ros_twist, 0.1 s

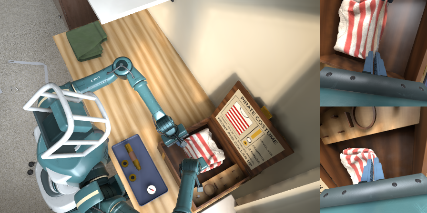R 465 -286 81, 34 0 -94, -94 0 -34, 5. L 466 -149 81, 33 -31 -89, -94 1 -35, 5. Base. Camera 130 -411 1284, 25 36 -90, 87 -48 5

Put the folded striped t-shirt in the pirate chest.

right_twist: {linear: {x: -0.019, y: 0.001, z: -0.009}, angular: {x: 0.00, y: 0.00, z: 0.00}}
right_gripper: {position: 0.000}
left_twist: {linear: {x: -0.019, y: -0.002, z: -0.010}, angular: {x: 0.00, y: 0.00, z: 0.00}}
left_gripper: {position: 0.000}
cmd_vel: {linear: {x: 0.000, y: 0.000}, angular: {z: 0.00}}
